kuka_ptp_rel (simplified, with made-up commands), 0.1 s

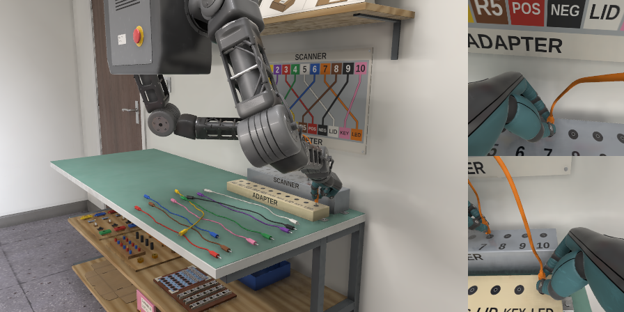R joints -15 36 -23 105 16 -27 61, 436 -191 70, 15 55 -82, 97 -26 1, 0, tips 15 37 124, 16 58 127, 6 45 63, -10 43 56. L joints 16 8 -48 85 -12 -49 89, 538 -54 109, 19 -53 -82, -94 -35 1, 0, tips 15 -37 125, 16 -59 126, 6 -45 63, -10 -43 56. Torso joints 526. Base. Camera -510 -971 444, 60 77 -20, 79 -61 0

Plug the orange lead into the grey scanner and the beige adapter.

R: GRIP(0.0)
L: SET_thumb({thumb_x 0.0, thumb_y -1.3, thumb_z -1.0})
L: SET_index({index_x 0.1, index_y 2.0, index_z -1.0})
